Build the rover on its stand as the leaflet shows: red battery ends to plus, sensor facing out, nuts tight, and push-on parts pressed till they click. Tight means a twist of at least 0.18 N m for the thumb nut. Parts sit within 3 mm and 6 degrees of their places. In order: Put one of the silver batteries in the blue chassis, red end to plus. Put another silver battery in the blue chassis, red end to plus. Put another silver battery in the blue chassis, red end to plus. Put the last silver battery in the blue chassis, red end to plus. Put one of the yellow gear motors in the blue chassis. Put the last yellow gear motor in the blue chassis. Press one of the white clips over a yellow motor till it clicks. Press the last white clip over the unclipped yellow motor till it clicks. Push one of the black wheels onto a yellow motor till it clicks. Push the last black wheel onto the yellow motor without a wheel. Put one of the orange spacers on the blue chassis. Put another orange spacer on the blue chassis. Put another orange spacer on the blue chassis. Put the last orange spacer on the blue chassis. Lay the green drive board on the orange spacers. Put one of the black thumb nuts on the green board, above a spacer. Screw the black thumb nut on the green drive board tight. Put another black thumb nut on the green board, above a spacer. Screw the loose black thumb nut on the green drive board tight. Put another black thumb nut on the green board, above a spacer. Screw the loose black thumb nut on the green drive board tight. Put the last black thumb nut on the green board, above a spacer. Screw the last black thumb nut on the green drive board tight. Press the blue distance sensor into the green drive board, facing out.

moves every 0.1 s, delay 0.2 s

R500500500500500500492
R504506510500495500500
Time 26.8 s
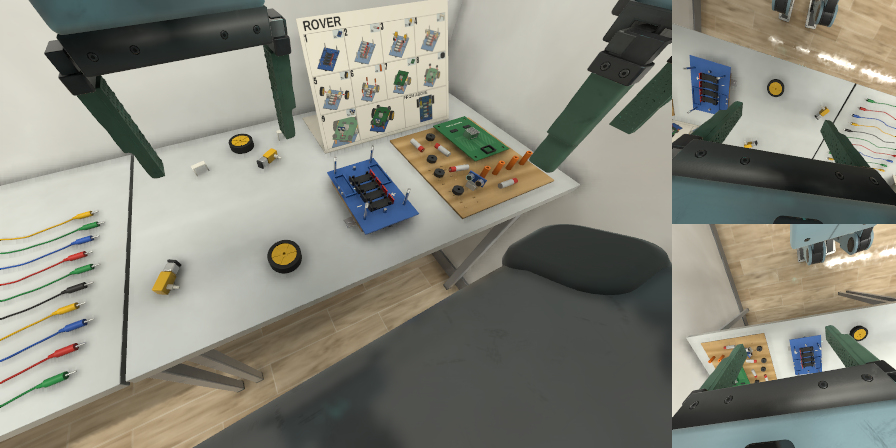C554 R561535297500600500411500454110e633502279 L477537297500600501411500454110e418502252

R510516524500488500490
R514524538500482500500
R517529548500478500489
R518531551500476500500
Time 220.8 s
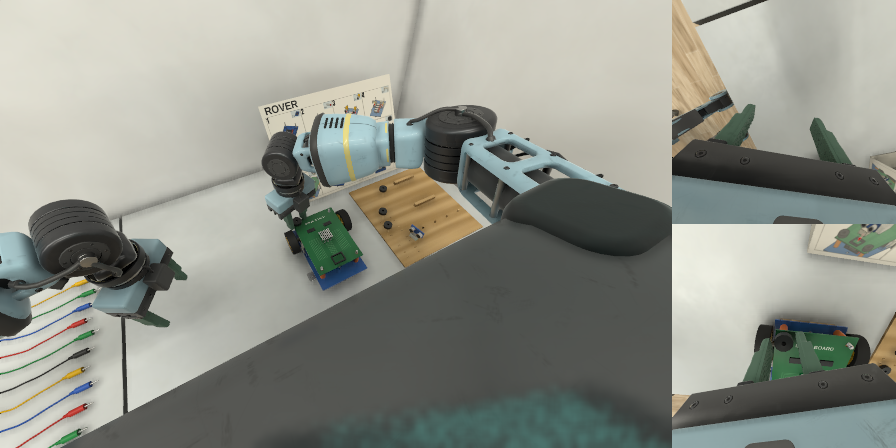C554 R477632348500600500560500580033e551560331 L425617289499600501502499600078e377550230

hold
hold
R500500500500524500467e499498500
R500500500500547500500
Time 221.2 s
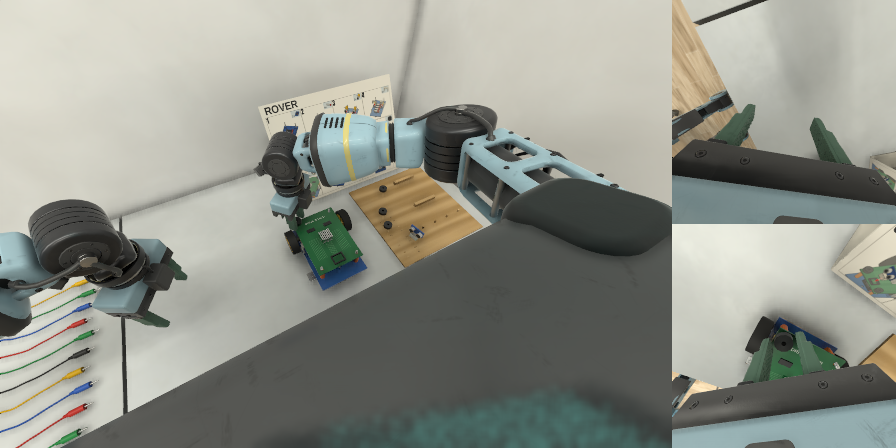C554 R477632348500600500535500594033e551560331 L425617289499600501502499600078e377550230

R500500500500555500500
R500500500500556500500
R500500500500557501500e501502500
R500500500500557501500
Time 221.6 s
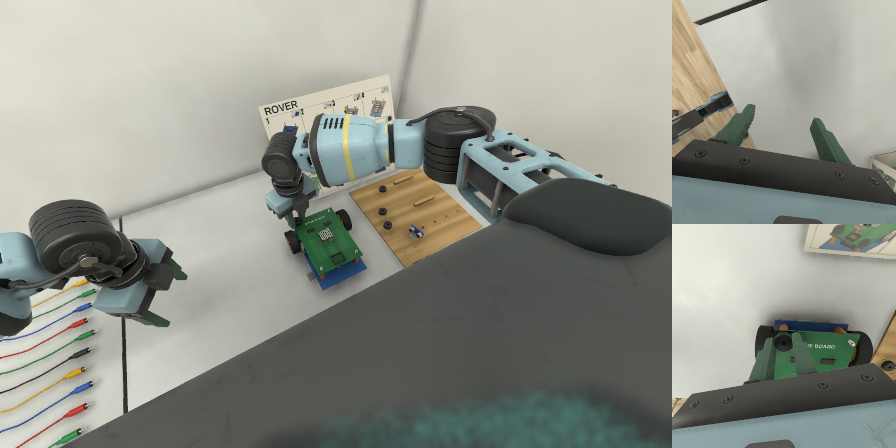C554 R477633348500600500579500561023e551561331 L425617289499600501502499600078e377551230

R500500500500556500500
R500500500500556500500
R500500500500557501500e501503500
R500500500500557501500
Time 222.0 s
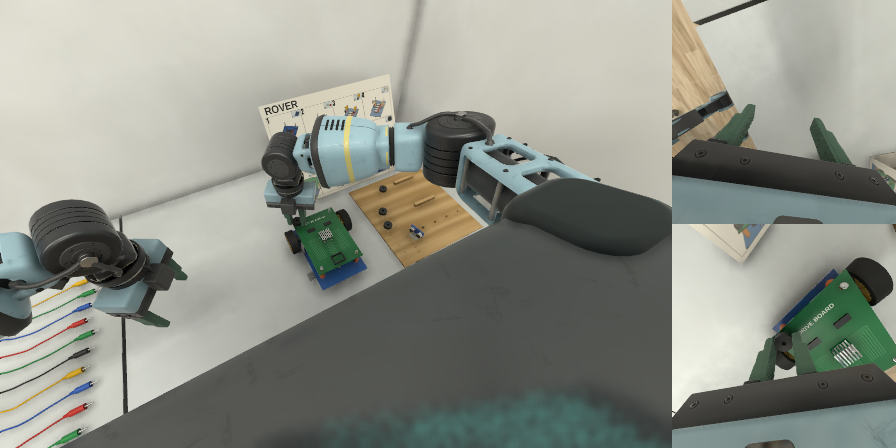C554 R477632348500600500598500481023e551563331 L425617289499600501502499600078e377551230

R500500500500556500500
R500500500500556500500
R500500500500556500500e501503499
R500500500500556500500
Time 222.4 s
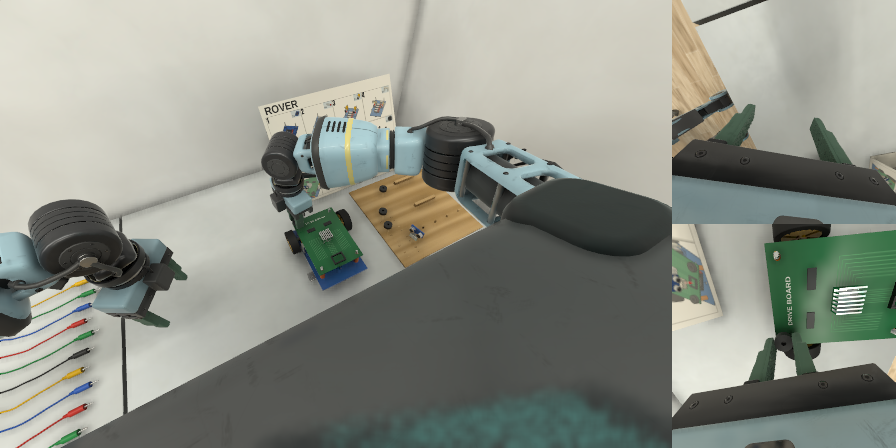C554 R477632348500600500549500413023e551565330 L425617289499600501502499600078e377550230

R500500499500557500500
R500500499500557501500e502505498
R500500499500556501500
R500500499500556500500
